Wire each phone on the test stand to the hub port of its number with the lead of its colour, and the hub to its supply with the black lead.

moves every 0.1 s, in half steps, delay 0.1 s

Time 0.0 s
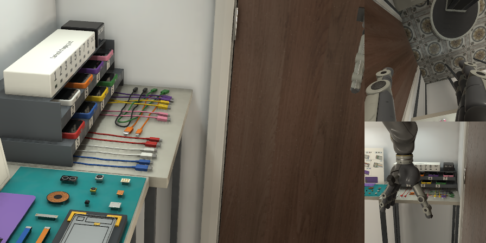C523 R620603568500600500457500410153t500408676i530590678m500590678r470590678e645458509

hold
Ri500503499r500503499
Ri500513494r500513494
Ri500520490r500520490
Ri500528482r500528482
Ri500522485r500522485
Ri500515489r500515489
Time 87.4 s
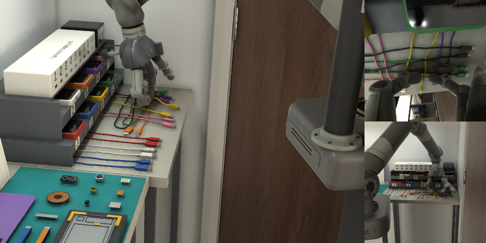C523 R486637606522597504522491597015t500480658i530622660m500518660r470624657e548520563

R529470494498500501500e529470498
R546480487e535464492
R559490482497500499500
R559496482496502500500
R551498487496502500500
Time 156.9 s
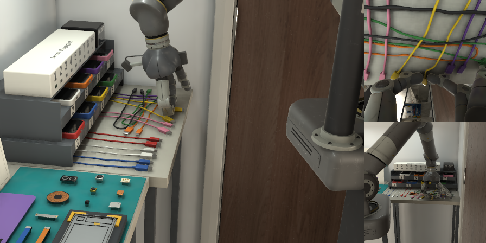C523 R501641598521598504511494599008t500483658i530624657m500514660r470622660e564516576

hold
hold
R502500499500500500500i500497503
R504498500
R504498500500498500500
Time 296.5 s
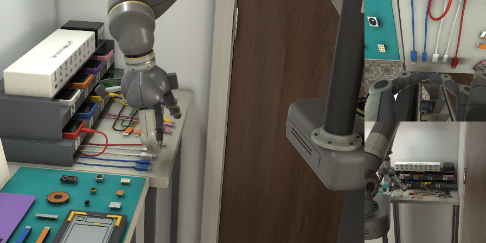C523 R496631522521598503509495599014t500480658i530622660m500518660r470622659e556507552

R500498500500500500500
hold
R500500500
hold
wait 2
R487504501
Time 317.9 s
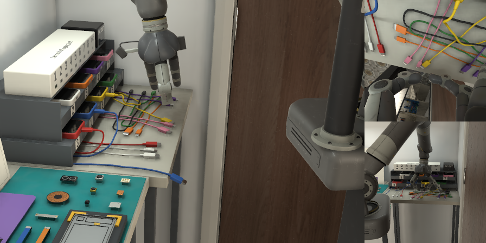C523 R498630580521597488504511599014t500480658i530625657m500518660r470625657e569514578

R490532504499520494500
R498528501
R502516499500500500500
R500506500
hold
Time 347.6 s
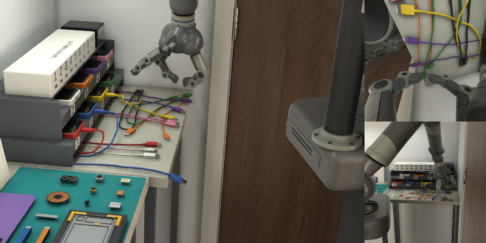C523 R507629616501598519412492547014t500480658i530625657m500518660r470625657e587509582

R510506451496558490500
R514506444495570489500
R517508437493578488500
R518508434488582489500e479512504
R517508437487580491500e492512510
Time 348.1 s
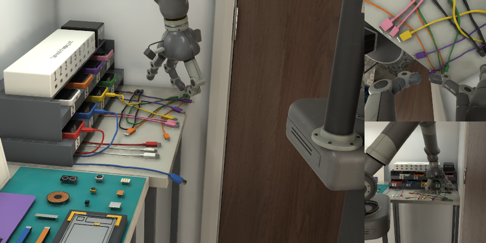C523 R511631601519598507457502590014t500480658i530625657m500518660r470625657e579510579

R519508443489572493500
R515512453490558495500
R512516466491542496500
R507520484494522499500
R501520494
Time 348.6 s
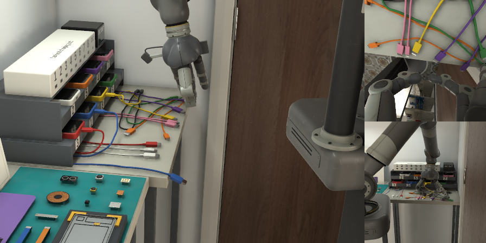C523 R515634588523596487512511599014t500480658i530625657m500518660r470625657e579511581

R499512498498500501500
hold
R500498493
R497498483
R494500475
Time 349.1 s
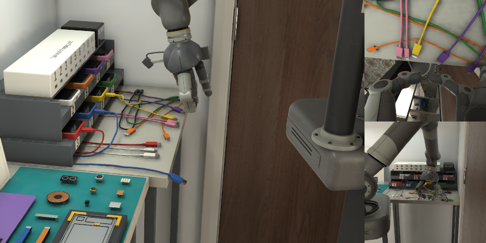C523 R515636587523596485513512598014t500480658i530625657m500518660r470625657e578512581

R495500473
R496500474
R495500477
R494500480
R497498483
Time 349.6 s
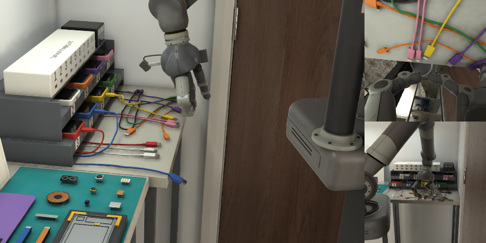C523 R513636580523596486513512599014t500480658i530625656m500518660r470625657e576511579

R499488491
R498478501
R493472504
R488472503
R483480499e497502502
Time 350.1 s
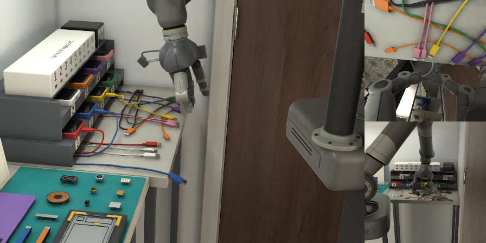C523 R512632579522596486513512598014t500480658i530625656m500518660r470625657e577509577

R483488499
R490496499
hold
hold
hold
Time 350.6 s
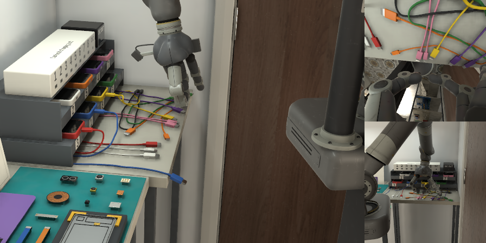C523 R509629579523596486513512599014t500480658i530625656m500518660r470625657e576509577

hold
hold
R495504515
R490510530
R490518530
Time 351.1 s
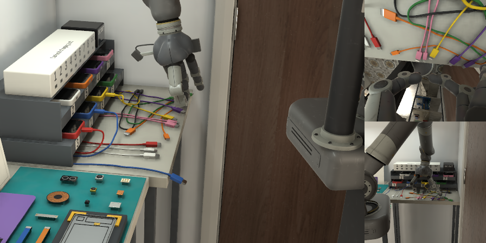C523 R509630581523596486513512598014t500480658i530625656m500518660r470625657e575511579

R494524520
R497522511
R498518504
hold
R500502500
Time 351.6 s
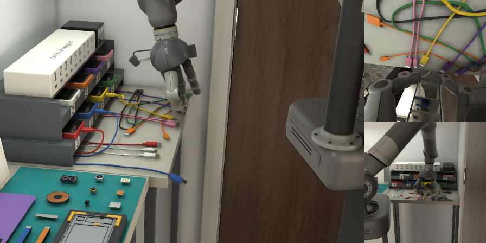C523 R507635585523596485513512598014t500480658i530625656m500518660r470625657e573514581

R503500505
R503502512
R502502515
R503500517
R506500517
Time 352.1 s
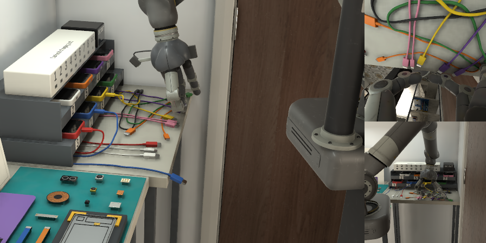C523 R507636587523596485513512598014t500480658i530625656m500518660r470625657e573515582

R506500517
R504500514i500499501
R502498511
R501486506500498500500
R498472504502492499500i500501500
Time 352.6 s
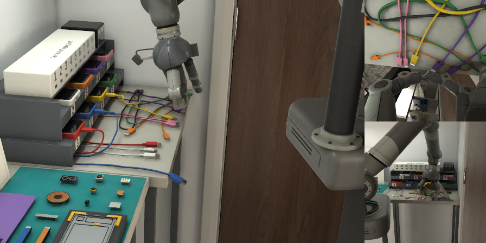C523 R508635591523596485512512599014t500480658i530624657m500518660r470625657e574515583

R494474520506470501500
R492484543509444504500e501498497
R492494562511424507500
R490498570513414509500
R490496570511412510500
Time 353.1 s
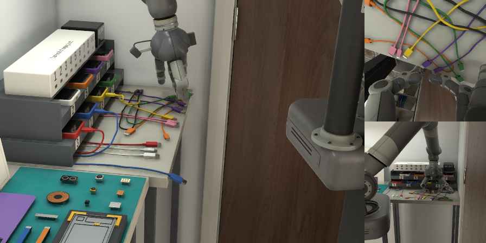C523 R506631602521598503465505594014t500480658i530625657m500518660r470625657e576513582

R491498569509416511500
R494498563507428512500e540496515
R496498550505440511500e541498519
R498500539503452508500e534500516
R498500530503466508500e526502512
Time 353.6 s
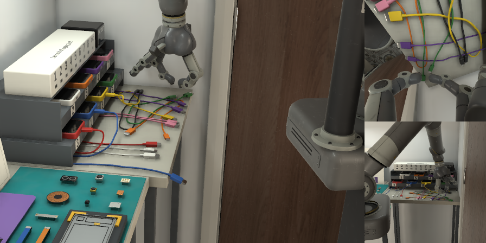C523 R504630619504598519413494549014t500480658i530625657m500518660r470625657e585512586

R498500515502482503500
hold
hold
hold
hold
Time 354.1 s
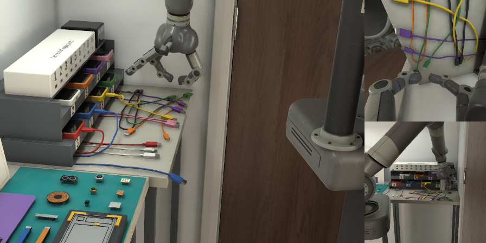C523 R503630622499598520408492538014t500480658i530625657m500518660r470625657e586513586

R503500482499522498500
R504502462499544494500
R504504446496560490500
R506504437495572489500
R510504433493582488500e461510491
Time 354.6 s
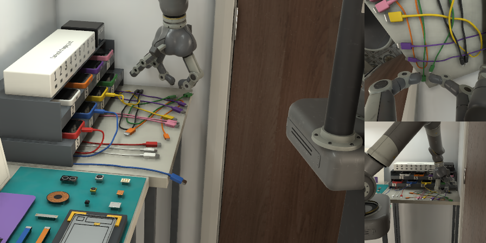C523 R505631613511598516428497569014t500480658i530625657m500518660r470625657e579512582

R509504428490586488500e471512499
R510506430488584489500e479510501
R511508434487576491500e492508503
R511510446490562495500e501506506
R509514461492546498500
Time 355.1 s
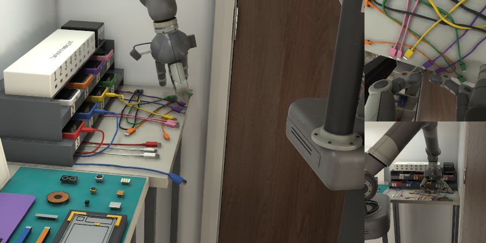C523 R508633594524597493496509600014t500480658i530625657m500518660r470625657e574514582

R503518479494526499500
R501520494
R500514500498500501500
hold
R504500495i500499501
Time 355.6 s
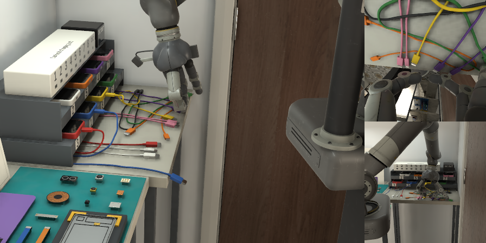C523 R509636590523596486513511598014t500480658i530626656m500518660r470625657e574515583

R508502490
R511500484
R512498481
R512498481
R510500482i500499501
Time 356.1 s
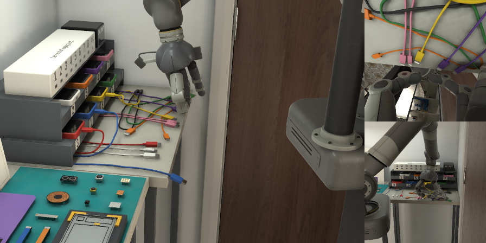C523 R511636586523596486513512598014t500480658i530625656m500518660r470625657e576513582

R509500485
R507498489i500498501
R503484498500498500500
R496470509500494500500i500498501
R490474532506474501500i500501499
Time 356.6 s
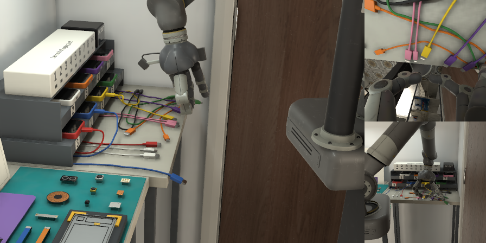C523 R513634584523596486511512599014t500480658i530623658m500518660r470625657e577511579

R485486555509452504500
R483494570510436505500
R481498578511426507500e504506510
R482498580513424509500e513504513
R483498579512426511500
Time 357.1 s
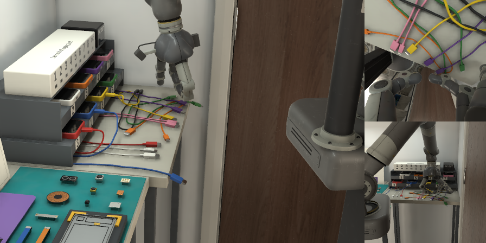C523 R508631601520598506458503591014t500480658i530625657m500518660r470625657e578512581

R484496569509436511500
R488498557506446510500
R490498544505458508500
R494498532504472507500
R497498518502486503500
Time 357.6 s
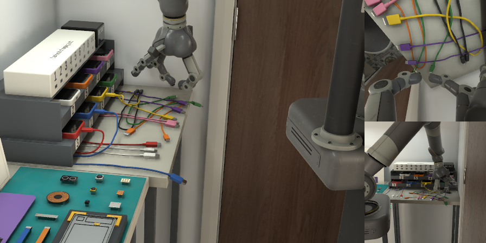C523 R504630617504598519418493557014t500480658i530625657m500518660r470625657e583512584

hold
hold
hold
hold
R497512507502496499500t500498500m500502500
R493522511502492496500
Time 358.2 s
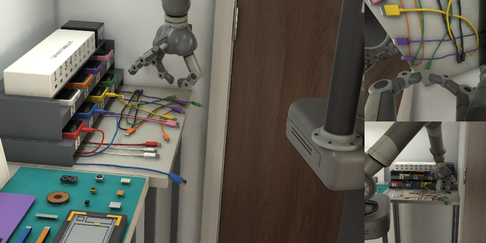C523 R503631619503598520416491554014t500480658i530625657m500518660r470625657e583512585

R491530513502492496500
R493530511502492496500
R495528508
R498524504
R500518500
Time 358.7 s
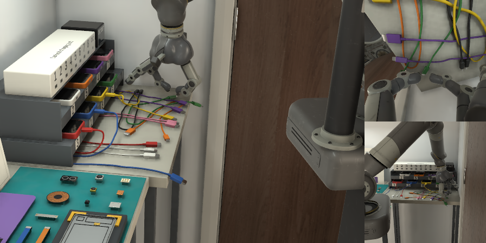C523 R501639622505598521413494549018t500478658i530625657m500519660r470625657e579517588

R502514499
hold
R500502500500498500500
hold
hold
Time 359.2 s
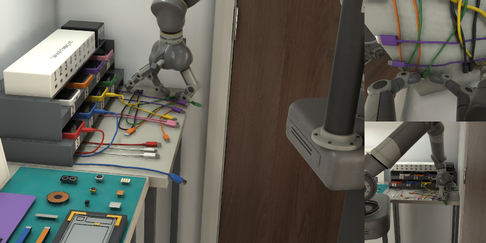C523 R501641622504598521413493548018t500478658i530625657m500519660r470625657e578518588

hold
Rt500506500m500495500
hold
Rm500495500
Rt500504500m500495500
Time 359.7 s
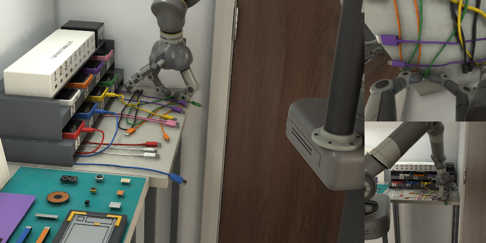C523 R501641622504598521413493548010t500483658i530625657m500516660r470625657e578518588

Rt500500499i500500501m500497499
Rt500503497i500496504m500492495r500496503
Rt500506495i500493506m500488493r500492507
Ri500493506r500492507
Rt500508496i500492506m500488494r500492506
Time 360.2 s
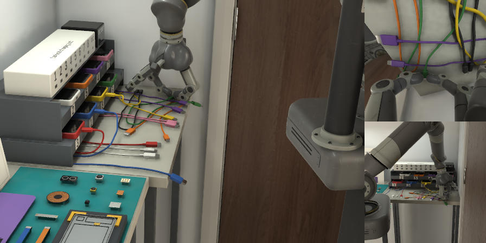C523 R501641622504598521413493548006t500484657i530620661m500512659r470619662e578518588

Rt500506497i500492506m500491496r500492506
Rt500507497i500492506m500489495r500492505
Rt500509495i500492506m500487493r500492505
Rt500510494m500484491r500492505
Rt500512493i500492506m500482489r500492505
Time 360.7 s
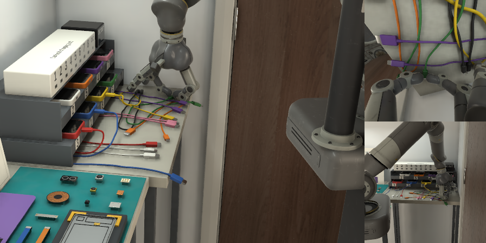C523 R501641622504598522413493548005t500484658i530616664m500512659r470607670e579518588

R504502502499498498500t500513492m500480487r500493504
R504502507499492498500t500515491m500478486e507506507
R506502510501486497500i500492506e511506510
R506502513501484497500r500497501
R506502513499482498500t500515491m500477486
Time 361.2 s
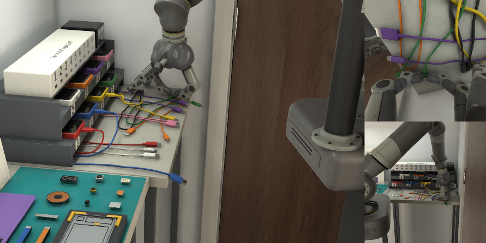C523 R502641624501597522409492540005t500484658i530615665m500512660r470599675e581518590

R504502514499480498500
R506502513499480498500m500477485r500497501
R505502511501484497500
R504502507500488496500
hold
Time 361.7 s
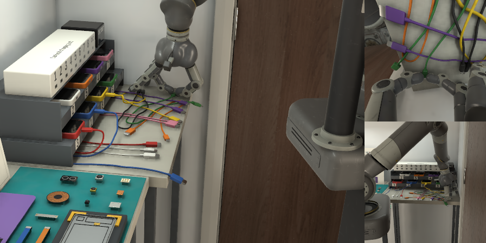C523 R503640628498597522404492527005t500484659i530614666m500512660r470595676e584519591

hold
hold
hold
Rt500514491i500496503m500479486r500502499
Rt500507495i500502498m500489493r500514493
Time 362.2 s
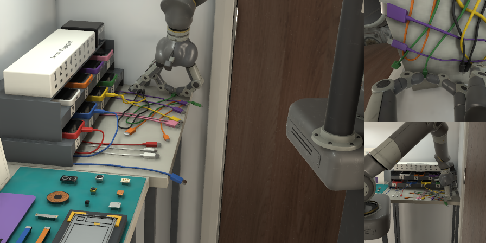C523 R503640628498598522404492527005t500484659i530614666m500512660r470595676e584519591

Rt500499498i500509492m500500498r500517491
Rt500496500i500509492m500505500r500521487
Rt500496500i500510491m500506500r500516489
Ri500510491m500506501r500513490
Ri500511490m500502500
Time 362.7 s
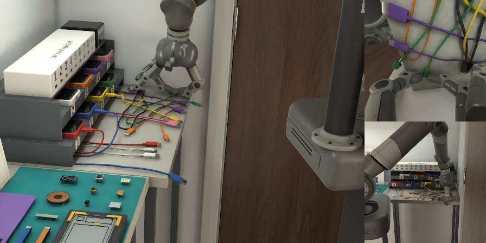C523 R503641627499598522404493526013t500481658i530619662m500517660r470621661e584519591

Ri500510490r500504496
Ri500504496m500499500
hold
hold
Ri500503497r500503497
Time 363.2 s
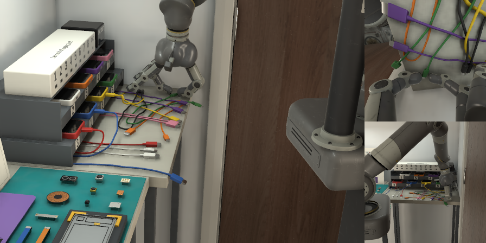C523 R503641627499598522404493526014t500480658i530621661m500517660r470621661e583519591

R499500498i500503497
R497500495500502500500r500503497
R496500490i500503497
R496500486499504498500r500503497
R494500487r500503497
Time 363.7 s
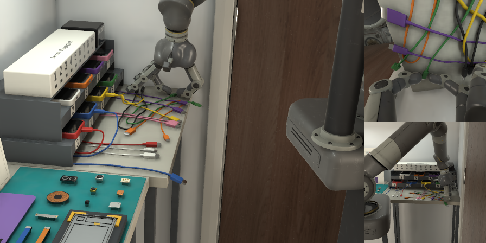C523 R502641625500598522404494528014t500480658i530619662m500517660r470619662e582519591

R496500490499504498500i500505495r500503497
R499500494r500506494
R498500497i500506494
R499502498i500506493
Ri500507492
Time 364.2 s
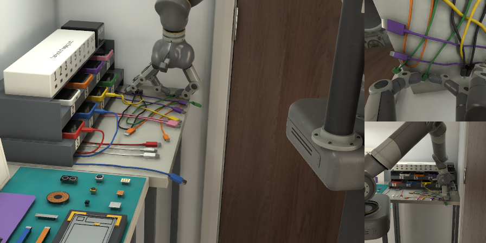C523 R501641624501598521405495530014t500480658i530619662m500517660r470619662e581519590

Ri500508492
Ri500508491
Ri500508490
Ri500509488
Ri500509489
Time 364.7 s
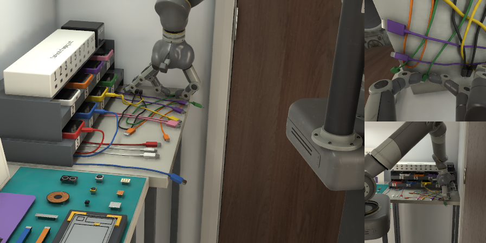C523 R501641624501598521405495529014t500480658i530624657m500517660r470619662e581519590

Ri500503497
Ri500499500
Ri500499501
R500500500502502499500
R499498498502508499500
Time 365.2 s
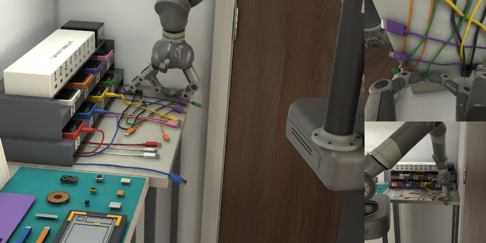C523 R501641624501598522405495530014t500480658i530623659m500517660r470619662e581519590

R495498496500514500500i500504496
R496498498500516500500
R496500498500512500500i500503497
R496502498500510500500
R499502498
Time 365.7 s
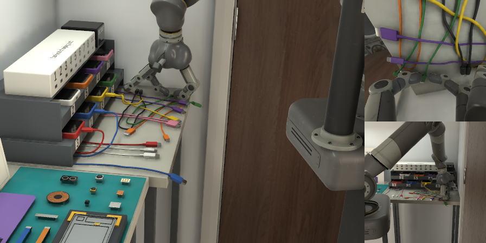C523 R500641623504598521409495541014t500480658i530623658m500517660r470619662e578519589

R500500500500502500500
hold
hold
hold
hold
hold
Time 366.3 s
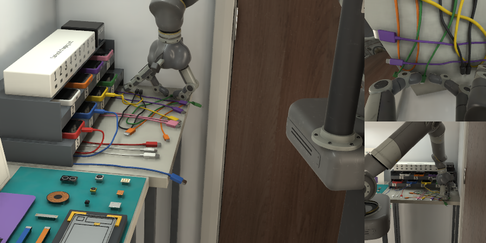C523 R500641623504598521409495542014t500480658i530623659m500517660r470619662e578519589

R499502498t500505500i500502498m500495500
R499504498
Rt500505500m500495500
Rt500499500m500499500
Rt500502498i500501499m500494497r500504496
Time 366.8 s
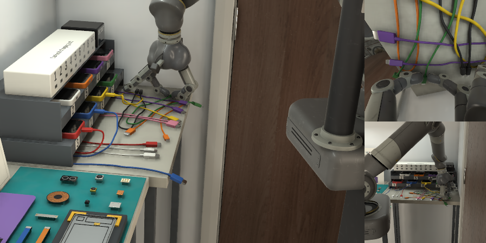C523 R500641623504598521410495542007t500484658i530623659m500514661r470619662e578519589

Rt500503498i500499501r500503497
Rr500502498
Ri500498501
Ri500498502m500495497r500503497
Rt500504498i500497502m500494497r500503498
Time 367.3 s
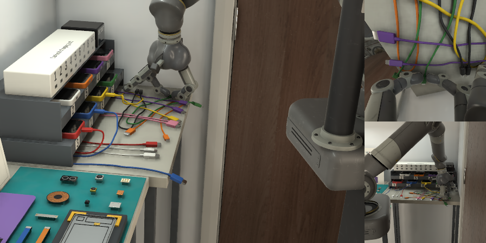C523 R500641623504598521410494542005t500484658i530622659m500512660r470616664e578519589

R502494499i500494505m500493497r500503498
R502488499
R504482500500498504500t500506497i500493505m500492496r500501499
R504478500500494512500m500491495
R505476497502490515500t500507497i500496503m500490495r500499501
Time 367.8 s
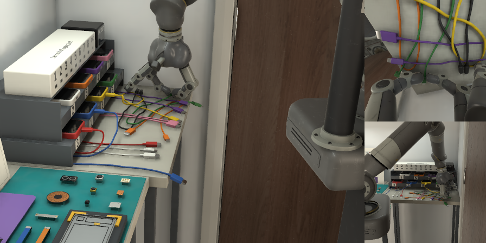C523 R501639623501598522409492541005t500484658i530615665m500512660r470618663e582516588

R504480495501490513500t500507496i500496503m500489494r500497502
R502486496500494507500
R502496499499498503500t500508496i500496502m500487493
Rt500509495i500497502m500486492r500496503
Ri500497502r500495503
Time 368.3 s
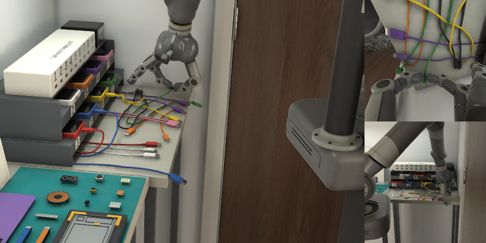C523 R501635622492597522408484536005t500484658i530609668m500512660r470614666e587513587

Rt500510494i500497502m500485491r500495503
hold
Rt500511494i500497502m500483490r500495503
hold
Rt500511493i500496502m500482489r500494503
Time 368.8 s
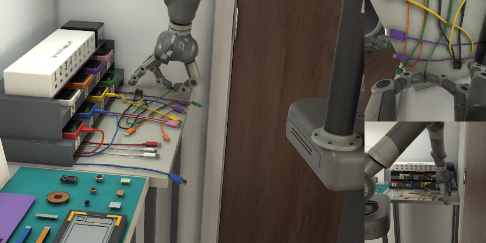C523 R501635622492597522408485536005t500484658i530606671m500512660r470607670e587513587

hold
Rt500512492m500481488r500496502
Rt500513492i500497501m500480487
R500496500501496502500m500479487r500497502
R498488497503484508500t500514491i500497502m500479486r500497502
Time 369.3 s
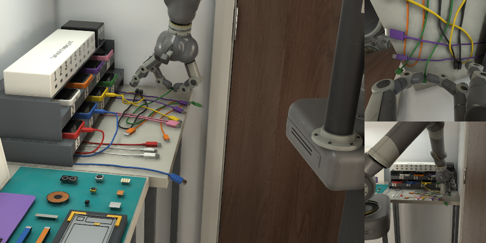C523 R501635622492597522408484535004t500484658i530601673m500512660r470601673e587513587

R497480495504470514500e543488501
R494476494506458517500i500497502m500477485r500497501e558490506
R489476493506446517500
R479476489507434515500t500515490i500497501m500477484r500497501
R473478491507428512500
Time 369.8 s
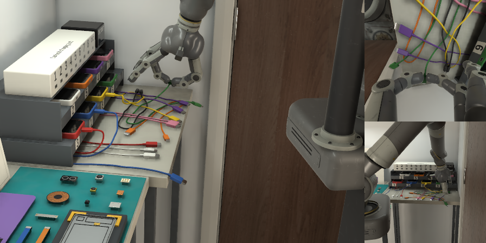C523 R498629620471594519404471497004t500484659i530598675m500512660r470597675e601512590

R471482492507428507500
R471484492508428505500e541560557
R471486488510426501500i500499500r500499501e527570558
R472488489512426497500e504560545
R470492486519428493500e478538525
